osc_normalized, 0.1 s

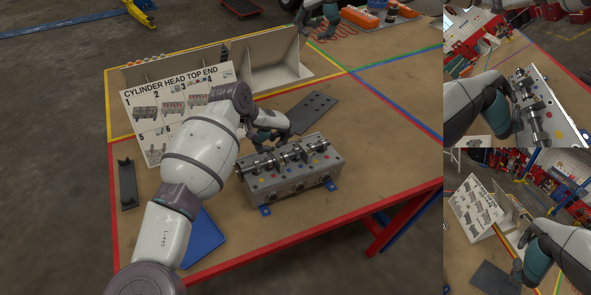R 797 -257 363, 0 0 -100, 98 20 -1, 13, tips 24 35 134, 26 82 135, 9 55 92. L 672 27 151, 0 -1 -100, 19 98 -1, 6, tips 24 -39 134, 26 -77 136, 9 -54 93. Base. Camera 303 428 752, 58 -35 -73, -59 -80 -9

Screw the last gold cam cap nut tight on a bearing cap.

[0.000, 0.000, 0.000, 0.000, 0.000, 0.000, 0.78, 0.000, 0.000, 0.000, 0.000, 0.000, 0.000, 0.000, 0.000, 0.000, 0.000, 0.000, 0.000, 0.006, -0.001, -0.008, 0.96, 0.000, -0.015, 0.000, 0.004, 0.018, 0.000, 0.000, 0.000, 0.000, 0.000, 0.000, 0.000]
